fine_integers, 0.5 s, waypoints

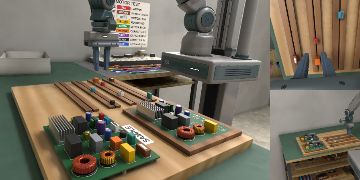R 555 76 90, -1 -1 -100, 99 14 -1, 24. Camera 784 785 216, -45 -86 -26, -89 45 6
55470,7633,9020,-20608,-23680,164,2444

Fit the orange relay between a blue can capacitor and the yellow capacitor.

56350,3869,7216,-20625,-23695,182,2444
